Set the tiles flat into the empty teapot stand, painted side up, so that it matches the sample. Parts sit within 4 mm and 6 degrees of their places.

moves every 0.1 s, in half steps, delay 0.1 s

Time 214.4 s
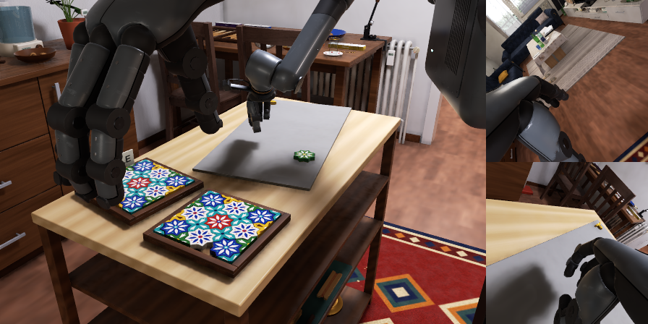C526 R510613541500600500506500600014t517525608i526567609m506544575r487540567e577510540 L482531323500600500565500576096t517513622i529394623m506393625r482393621e576483296

R530502629500524500500e529486506
R527500627500524502500e523492505
R529502627502524500500e512496502
R527500627502524500500
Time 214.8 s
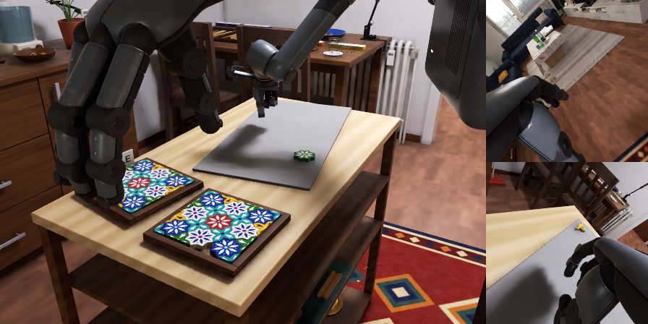C526 R516613569500600499524501597014t517525608i526567609m506544575r487540567e581509541 L482531323500600500565500576096t517513622i529394623m506393625r482393621e576483296

R527500627502524500500
R527504627502524500500
R527508627502524502500
R526514618502522502500
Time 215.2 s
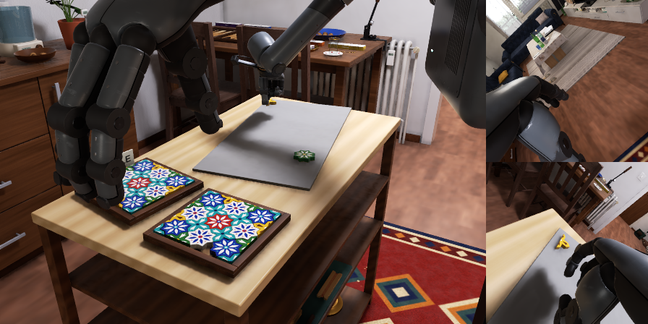C526 R522614597500600499541501591014t517525608i526567609m506544575r487540567e578515540 L482531323500600500565500576096t517513622i529394623m506393625r482393621e576483296

R522522602502518500500e451558482
R515526579502514500500e446564475
R508522555502510500500
R505518534502506500500
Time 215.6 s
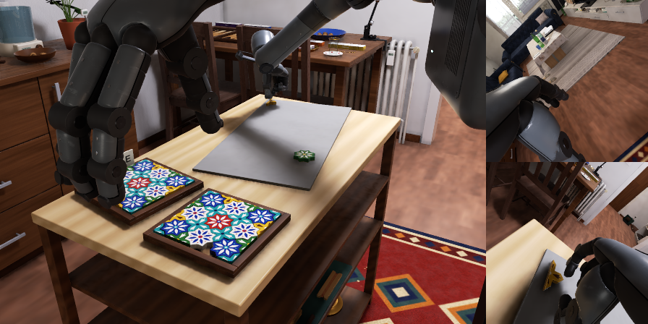C526 R527618617500600499553501585014t517525608i526567609m506544575r487540567e567529535 L482531324500600500565500576096t517513622i529394623m506393625r482393621e576483296

R502516518502504500500
hold
R498506502
R498504502
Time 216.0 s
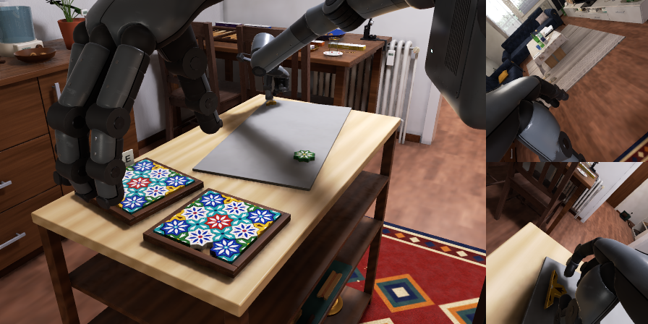C526 R527620620500600499555501583014t517525608i526567609m506544575r487540567e563536531 L482531323500600500565500576096t517513622i529394623m506393625r482393621e576483296

hold
Rt500501500i500499500
R496510503t500505500i499495500e478532475
R500516500e468552458
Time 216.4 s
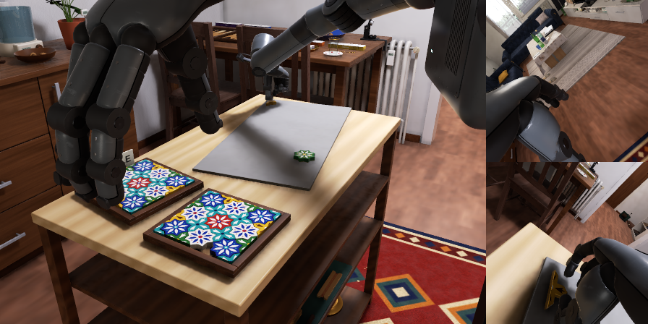C526 R527620620500600499555501583013t517526608i526567609m506544575r487540567e562539529 L482531323500600500565500576096t517513622i529394623m506393625r482393621e576483296

Ri499495500e480534472
Ri499495500
Rt500501500i499495500
Rt500502500i499495500
